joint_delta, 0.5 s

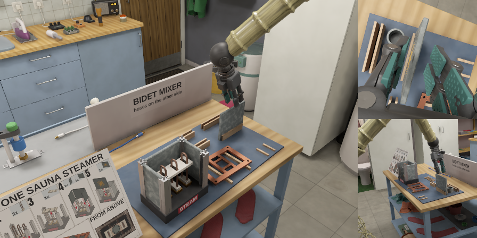R joints 137 18 19 101 121 62 141, 747 -305 183, -6 -40 -91, -99 14 0, 33. Torso joints 521. Camera 221 668 788, 54 -64 -54, -77 -64 -2

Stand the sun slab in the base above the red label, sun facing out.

R465495493501484468518500
